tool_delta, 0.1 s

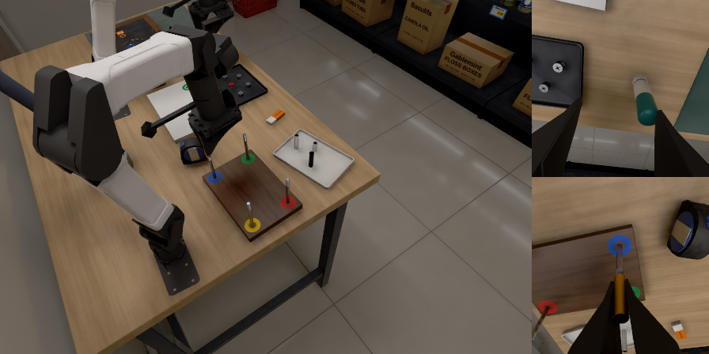R -169 553 506, 7 100 4, -57 1 82, 11. L -236 558 1002, 3 100 1, -51 0 86, 75. Camera 1474, -5 79 61, 100 6 0

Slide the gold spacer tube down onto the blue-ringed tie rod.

R501500511500500500490
